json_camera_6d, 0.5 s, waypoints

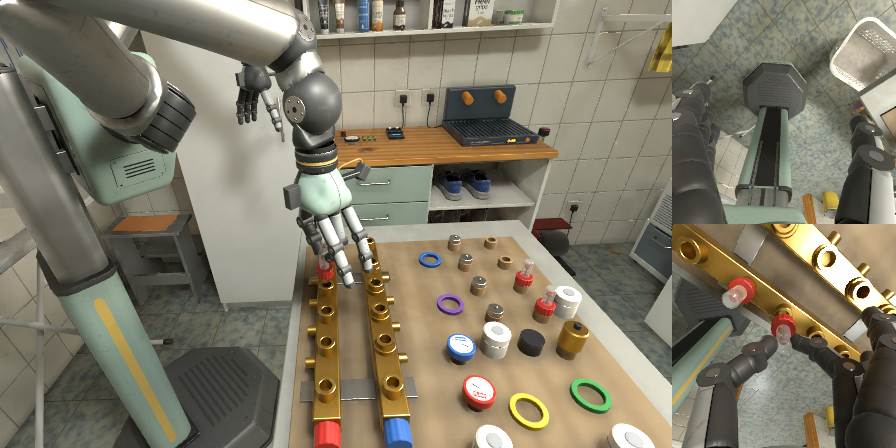R -20 43 564, 4 85 52, 66 36 -65, 10, tips 0 -15 144, 23 77 145, 0 13 146, -23 85 143. L -208 -288 960, 4 85 52, 71 34 -61, 126, tips 0 76 145, 23 -74 147, 0 -74 147, -23 -74 147. Base. Camera 482, -4 -85 -52
{"right": {"position": [-0.020, 0.043, 0.564], "rotation": [0.747, -0.374, 0.550, 0.664, 0.363, -0.654], "gripper": 0.010, "thumb": [0.000, -0.015, 0.144], "index": [0.023, 0.077, 0.145], "middle": [0.000, 0.013, 0.146], "ring": [-0.023, 0.085, 0.143]}, "left": {"position": [-0.208, -0.288, 0.960], "rotation": [0.698, -0.396, 0.596, 0.715, 0.338, -0.612], "gripper": 0.126, "thumb": [0.000, 0.076, 0.145], "index": [0.023, -0.074, 0.147], "middle": [0.000, -0.074, 0.147], "ring": [-0.023, -0.074, 0.147]}, "base": [0.000, 0.000, 0.000]}

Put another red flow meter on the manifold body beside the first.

{"right": {"position": [-0.019, 0.054, 0.570], "rotation": [0.736, -0.377, 0.562, 0.676, 0.357, -0.645], "gripper": 0.000, "thumb": [0.000, -0.001, 0.139], "index": [0.023, 0.077, 0.145], "middle": [0.000, -0.008, 0.136], "ring": [-0.023, 0.085, 0.143]}, "left": {"position": [-0.208, -0.288, 0.960], "rotation": [0.698, -0.395, 0.597, 0.715, 0.339, -0.612], "gripper": 0.126, "thumb": [0.000, 0.076, 0.145], "index": [0.023, -0.074, 0.147], "middle": [0.000, -0.074, 0.147], "ring": [-0.023, -0.074, 0.147]}, "base": [0.000, 0.000, 0.000]}
